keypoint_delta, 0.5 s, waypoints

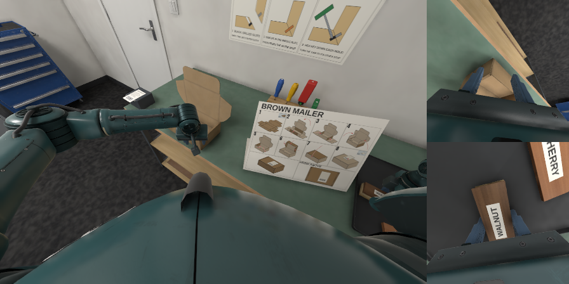R 650 567 171, 7 100 -6, -64 0 -77, 51. L -77 477 381, -1 95 31, -100 0 -1, 60. Base. Head -4 51. Camera 585, 0 78 62, 100 0 0

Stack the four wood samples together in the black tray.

R497457470494500496509501506 B500500500
